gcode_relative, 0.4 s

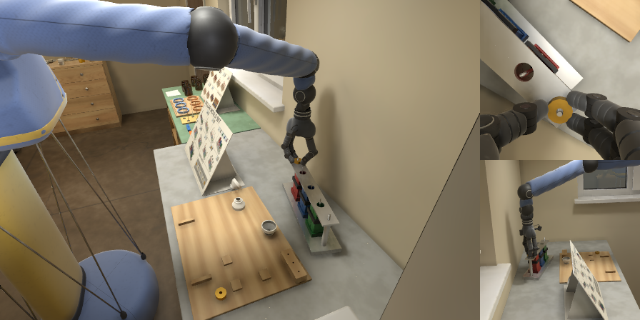R 961 -252 895, -1 -1 -100, -47 88 0, 21, tips 0 -25 176, 15 17 177, -15 19 178. Base. Camera 462 -1011 1471, 27 79 -54, 94 -34 -4

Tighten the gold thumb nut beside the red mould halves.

G91 G1 X-0.6 Y-0.1 Z-0.3 A0.0 B-0.6 C-43.1 S6.0
